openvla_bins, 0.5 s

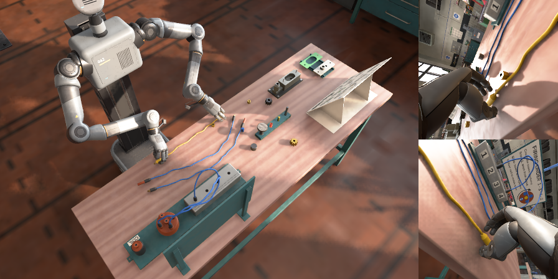R -263 99 1624, -24 82 52, 64 53 -55, 36, tips 15 19 124, 26 71 125, 6 72 125, -13 40 66. L 57 -132 1766, 45 30 84, -65 -54 54, 36, tips 16 -20 123, 26 -71 125, 6 -72 125, -13 -40 66. Base. Camera 2282, -3 -55 -83

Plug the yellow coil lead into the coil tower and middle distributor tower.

128 128 129 128 128 128 46 128 133 128 127 118 128 128 121 128 128 128 128 128 129 129 128 128 128 52 128 126 128 127 136 128 128 135 128 128 128 128 128 128 128
